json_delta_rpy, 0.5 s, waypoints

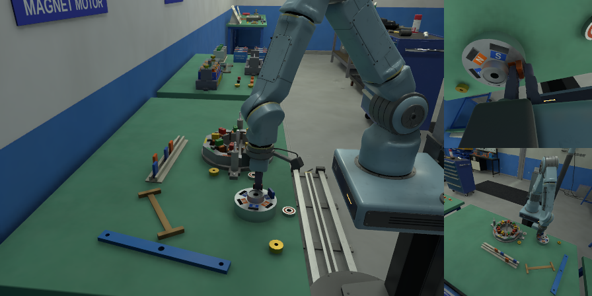R 431 185 48, 0 0 -100, -11 -99 0, 10. Base. Camera 450 920 498, 9 -90 -43, -99 -10 1

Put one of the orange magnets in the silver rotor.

{"arm": {"position": {"x": 0.4, "y": 1.2, "z": 8.2}, "grip": 0.23}, "base": {"forward": 0.0, "left": -0.1, "turn_left": 0.0}}
